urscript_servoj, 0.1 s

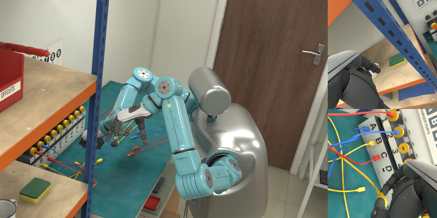R joints 123 19 -108 100 65 -91 81, 586 -124 890, -5 -36 -93, 99 -12 0, 2, tips 18 35 107, 18 57 108, 7 46 63. L joints 139 52 -62 95 90 -115 42, 475 299 1210, 0 0 -100, -100 0 0, 72, tips 15 12 123, 16 -105 124, 6 -44 74. Torso joints 166. Base. Camera 565 1471 1938, -14 -88 -46, -99 9 14
servoj([2.1407, 0.3325, -1.8916, 1.7394, 1.1424, -1.5845, 1.4084]) # right
rq_move(251) # right
set_thumb([0.018, 0.035, 0.107]) # right
set_index([0.018, 0.057, 0.108]) # right
set_middle([0.007, 0.046, 0.063]) # right
servoj([2.4265, 0.9130, -1.0895, 1.6615, 1.5739, -2.0062, 0.7414]) # left
rq_move(64) # left
set_thumb([0.015, 0.012, 0.123]) # left
set_index([0.016, -0.105, 0.124]) # left
set_middle([0.006, -0.044, 0.074]) # left
set_torso([0.166])
set_base([0.000, 0.000, 0.0000])

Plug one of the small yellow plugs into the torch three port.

servoj([2.1707, 0.4202, -1.8674, 1.7986, 1.0988, -1.4304, 1.1505]) # right
rq_move(255) # right
set_thumb([0.020, 0.053, 0.096]) # right
set_index([0.022, 0.040, 0.097]) # right
set_middle([0.007, 0.045, 0.062]) # right
servoj([2.4278, 0.9122, -1.0891, 1.6608, 1.5739, -2.0072, 0.7412]) # left
set_index([0.016, -0.106, 0.124]) # left
